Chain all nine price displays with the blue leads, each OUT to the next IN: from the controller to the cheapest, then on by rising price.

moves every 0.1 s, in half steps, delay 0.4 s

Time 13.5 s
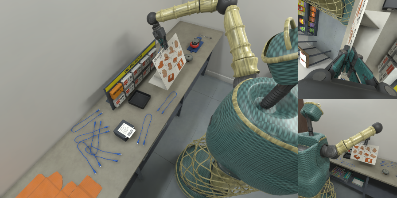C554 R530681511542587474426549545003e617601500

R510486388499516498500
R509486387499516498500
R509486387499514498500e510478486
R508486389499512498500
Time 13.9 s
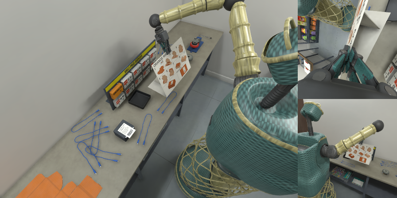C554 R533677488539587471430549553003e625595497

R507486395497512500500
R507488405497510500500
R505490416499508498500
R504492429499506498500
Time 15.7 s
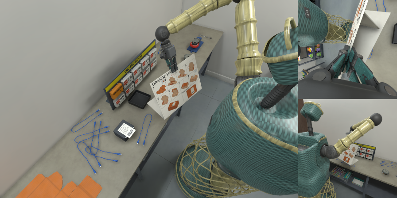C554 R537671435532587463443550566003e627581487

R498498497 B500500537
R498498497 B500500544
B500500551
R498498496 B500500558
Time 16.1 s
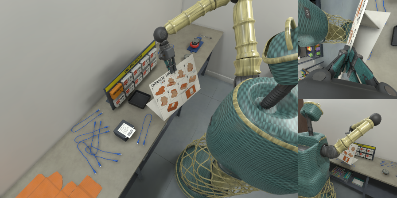C554 R534671432534587464441550564003e622581487

B500500564
R498498496 B500500568
B500500573
B500500577
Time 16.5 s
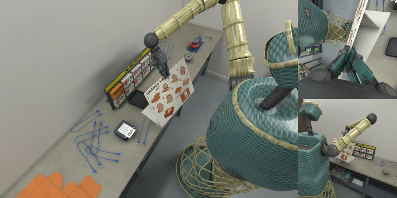C554 R521671419538587468433550556003e601581485

B500500580
B500500582
B500500584
B500500584
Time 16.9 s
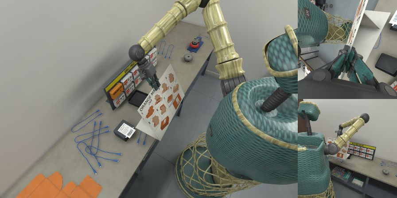C554 R505671395544587477424550541003e570581476

B500500583
B500500582
B500500580
B500500576
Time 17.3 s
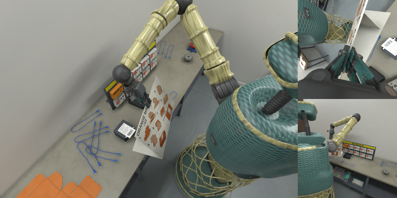C554 R493671363548587488416550521003e536581457

B500500572
B500500568
B500500563
B500500556
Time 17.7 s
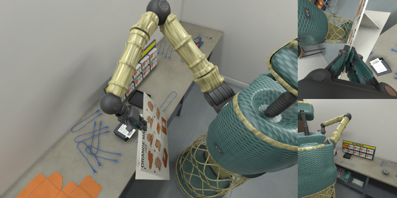C554 R488671329550587500413550500003e507581431

B500500550
B500500543
B500500535
R501498503 B500500527
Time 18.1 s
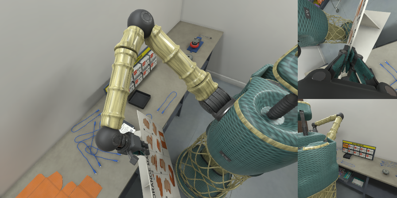C554 R491671300548587510415550482003e489581404

B500500519
B500500510
R500498503 B503500503
B512500500
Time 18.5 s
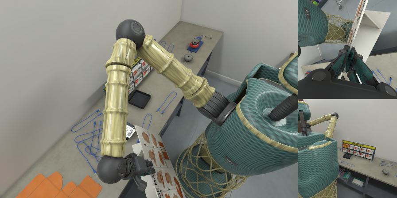C554 R496671282547587517418550471003e480581385

B525500500
B538500499
B548500499
B555500500
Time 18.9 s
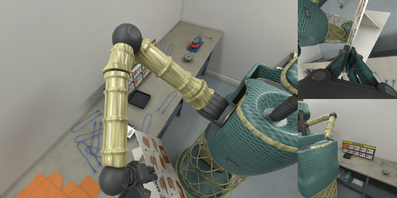C554 R498671278546587518419549468003e478581380

B559500500
B559500500
B555500500
B547500500
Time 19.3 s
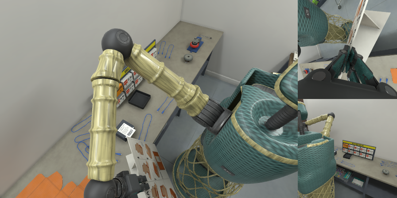C554 R487671267546587518419550468003e468581369

B537500500
B524500500
R506494502 B510500499
B501500495
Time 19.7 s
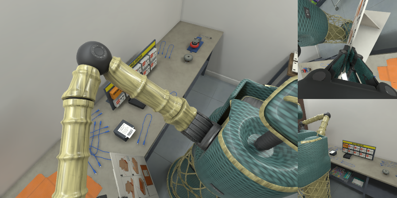C554 R470671249546587518419550468003e451581351

B499500488
B500500478
R497500501 B500500469
B499500462
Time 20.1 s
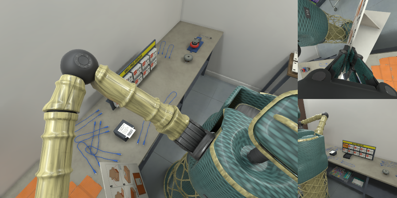C554 R462671241546587518419550469003e443581343

B499500454
B500500446
B500500440
B500500435
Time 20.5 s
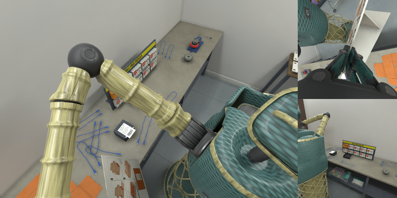C554 R460671249547587515417550473003e447581352

R501498503 B500500430
B500500425
B500500421
B500500419
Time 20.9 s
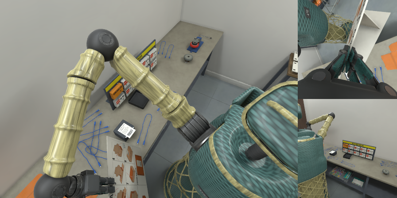C554 R455671271549587508414550486003e458581375

B500500417
B500500417
B500500417
B500500418
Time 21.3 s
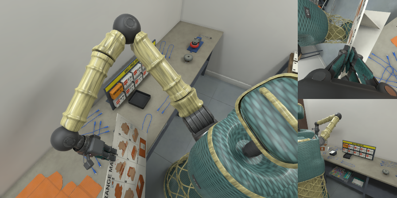C554 R454671302549587497413550506003e480581403

B500500421
B500500424
B500500428
B500500432
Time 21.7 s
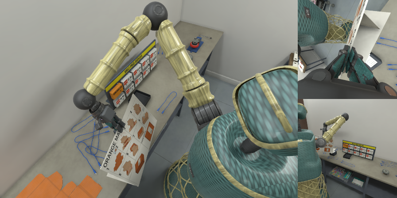C554 R461671336547587485417550527003e510581427

B500500438
B500500445
R498498496 B500500452
B500500459
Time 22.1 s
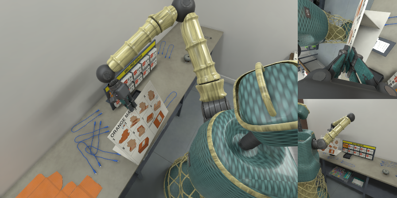C554 R474671365542587474426550545003e544581443

B500500467
B500500475
R496498498 B500500483
hold
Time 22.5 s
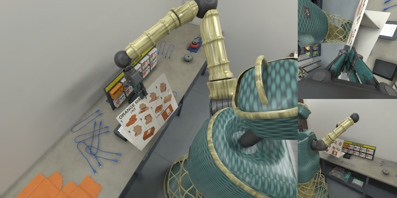C554 R488671384537587467434550557003e570581449

R498498497
hold
hold
hold
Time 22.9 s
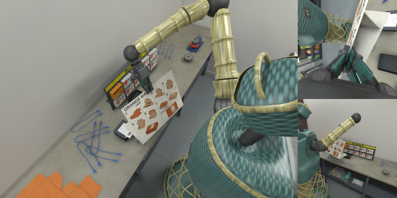C554 R496671392535587465439550562003e582581450

hold
hold
R494498494
R488498488500502500500
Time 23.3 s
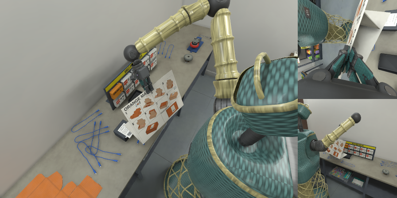C554 R496671392535587465439550562003e582581450

R476500480500504500500
R463502471499506498500
R450502460499508498500
R440504452500510500500
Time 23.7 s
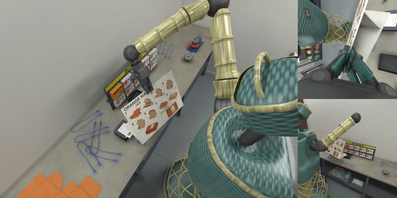C554 R495671392535587465439550562003e582581450

R430504442500514500500
R420504434500518500500e421486462
R415504430500520500500e418490458
R413506431500522500500
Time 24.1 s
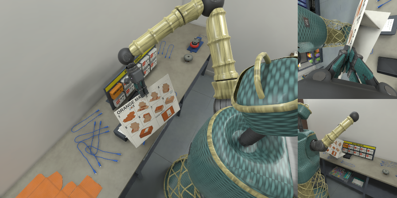C554 R486671385533587463443550565003e573578446

R416506432499524498500
R416504432500526500500
R416504432500526500500
R416504432500526500500
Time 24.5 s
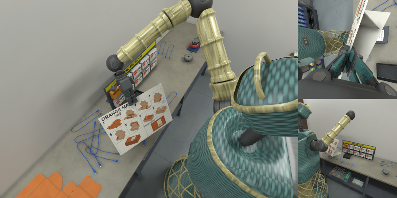C554 R469673371527587459452549573003e557575437

R416504432500526500500
R417504433500528500500
R417504433500528500500e443504448
R418504435498528501500
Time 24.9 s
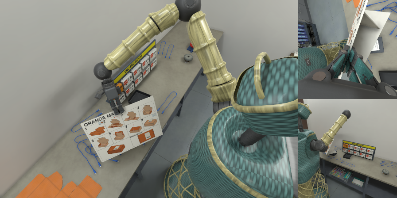C554 R451674357519587454467550580003e541573426

R418504435498528501500
R418504435500530500500
R417504433500530500500
R416502432498528501500
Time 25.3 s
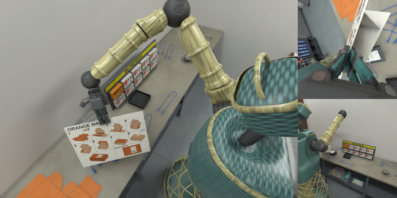C554 R433675343510587452484549586003e528573414

R417504433498528501500
R417504436500528500500
R417504436500528500500
R417502433499526503500
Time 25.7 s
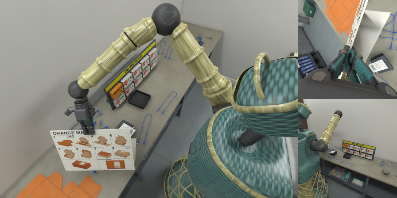C554 R415677329499587451503549587003e516573400

R417504433499526503500
R416502434498526501500
R414504433500524500500
R413504431501522502500
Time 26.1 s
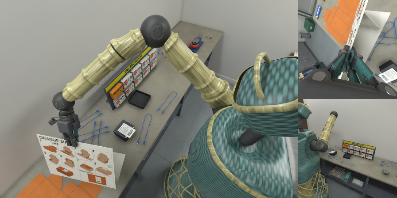C554 R397678315490587452521549584003e505576383

R413504431499520503500
R414506433499520503500
R417520436499518503500
R422536437499516503500e451582443
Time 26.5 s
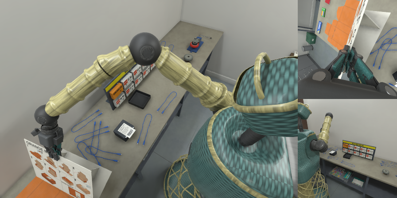C554 R379680301481587455536549580003e495582365

R437556450e450594472
R452570464e455596495
R470578481497502502500e464580506
R483574492
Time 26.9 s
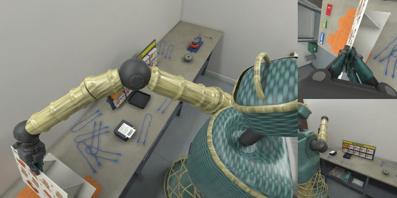C554 R361683286475587458546548574003e485595346

R495564499
R500556500
R501544502
R501534502
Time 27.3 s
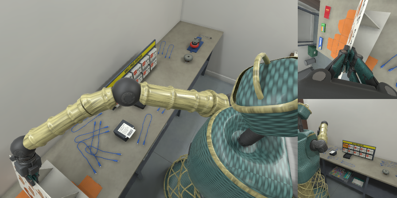C554 R352699279473587459548549573003e476614342

R501520502
R503514501
R501514502
R501516502
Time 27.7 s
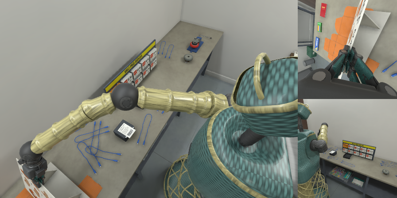C554 R351711279473587459548549573003e473621342

hold
hold
R502518499503500498528
R503514501
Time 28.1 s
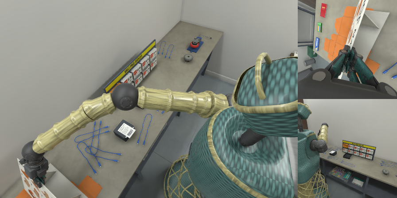C554 R351712279472586458548551572003e473623343

R502498503
R506474510
R517454520
R525438529
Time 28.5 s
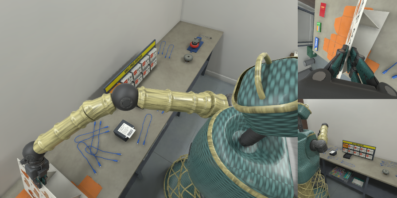C554 R351714279473587458548550572022e472623343

R537418538
R554406542
R574406541503500498500
R589418542504498495500e565392545
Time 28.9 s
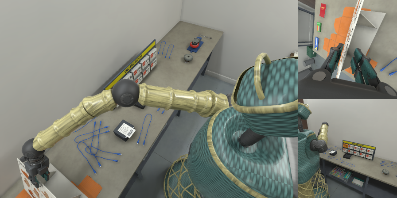C554 R353707282473587459548549572034e474618344

R594442555506498494500e566404551
R594464574507500493500e567416555
R592484589507500493500e563430558
R589496596507500493500
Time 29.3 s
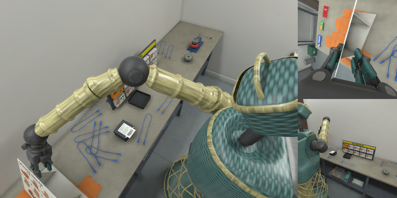C554 R367689291472587460548548573034e484597353

R587502597509500492500
R587504597509498492500
R587504597509498492500
R588504599511500491500
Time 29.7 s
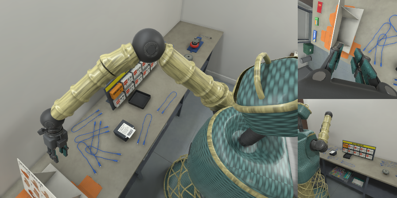C554 R386682307475590464549544575034e498578364

R588502599511500491500
R587502597511500491500e561466542
R587502597511500491500
R587504601511500491500
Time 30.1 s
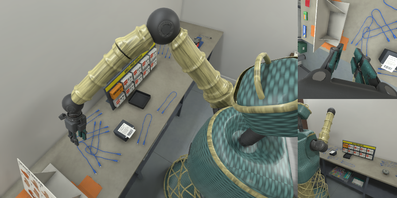C554 R405682327479593469551537578034e512567376

R588504599511500491500
R587502597511500491500
R587502597514500492500
R588502599512500493500e564476524
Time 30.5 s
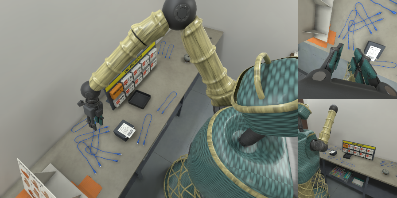C554 R424683347484596476553529580034e525559385

R588502599511500491500e564480529
R588502599511500491500e562482525
R586502600511500491500
R587502597512500493500
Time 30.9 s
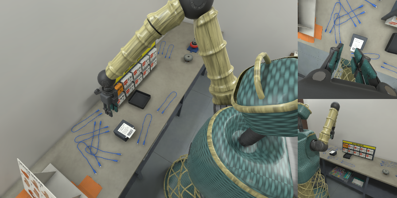C554 R443684368489598484554520582034e540553391

R587502597510500494500
R588502599509500492500
R588502599509500492500e563494523
R586502595509500495500
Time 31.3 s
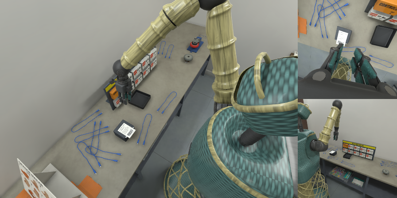C554 R461684389493599490555512583034e554549397

R578502586509500495500
R567500576
R554500561506500494500
R543502547
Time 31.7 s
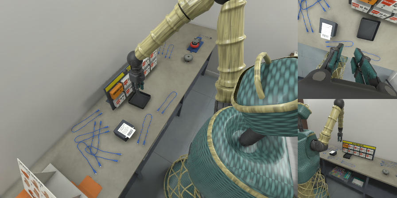C554 R480685409497600496555505583034e568547402

R529500532
R517500520e513502506
R508500509e504500502
Re499498498
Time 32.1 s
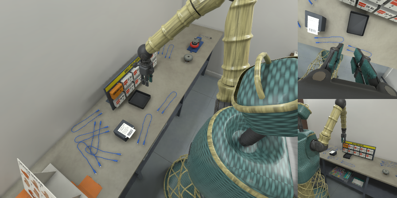C554 R493685423499600499555501584034e580547406

hold
hold
R499506494502498499500
R498516485502492499500
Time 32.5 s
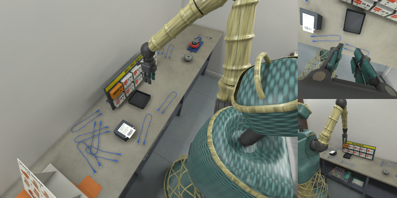C554 R497686427500600499555501584034e583547407

R492532467500484500500
R488546453501476502500e469512514
R488562442501462502500e457516517
R486570431499450503500
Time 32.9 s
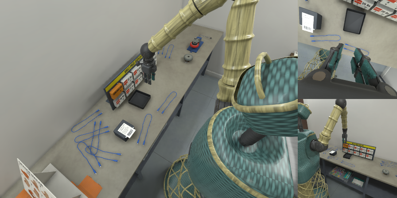C554 R497687426500600500554500584034e582547407

R486574427498444501500
R484574428498440501500
R484572428499436503500
R485570429499434503500e426534513
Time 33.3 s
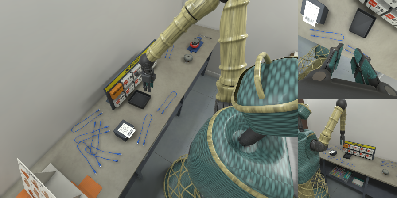C554 R494697416499600501533499594034e574549409

R486568431499434503500e425538511
R485568434497434502500e420538504
R485570434497434502500e414540494
R486570431497434502500e410542487
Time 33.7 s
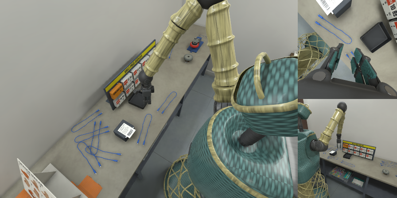C554 R491713400498600500488499599034e558554411

R485570429498434501500e406544476
R484572428498436501500e401546464
R484574428497440502500e399548449
R484574428497446502500e400548432
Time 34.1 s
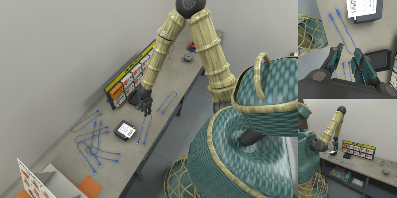C554 R488728386497600498442500582034e540562411

R486568431498454501500e407544421
R489560439498464501500e418538412
R491548451498478501500e435530409
R493538462498490501500e449522409
